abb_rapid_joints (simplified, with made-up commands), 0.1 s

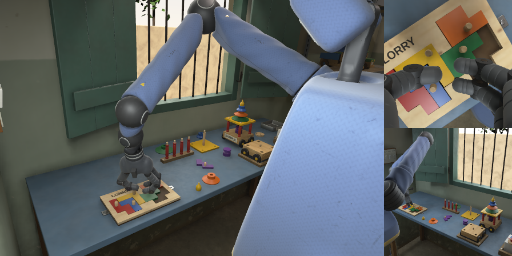R joints 119 -9 -119 112 -65 12 -22, 580 169 57, 19 -25 -95, -69 -72 5, 14, tips 0 -19 158, 15 17 160, -15 17 160. Torso joints 513. Camera -105 616 619, 65 -66 -36, -70 -72 5
MoveAbsJ [119.5,-8.9,-119.4,111.6,-65.3,12.1,-22.3], v10, fine, tool0;
g_MoveTo 13.5;
Set_thumb [0.0,-19.2,158.5];
Set_index [15.2,16.6,160.0];
Set_middle [-15.2,17.0,160.0];
Set_torso [512.9];

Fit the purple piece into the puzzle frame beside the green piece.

MoveAbsJ [120.3,-2.3,-120.6,119.7,-62.4,3.0,-18.5], v400, fine, tool0;
g_MoveTo 13.8;
Set_thumb [0.0,-19.2,158.3];
Set_index [15.2,17.2,160.4];
Set_middle [-15.2,16.7,160.1];
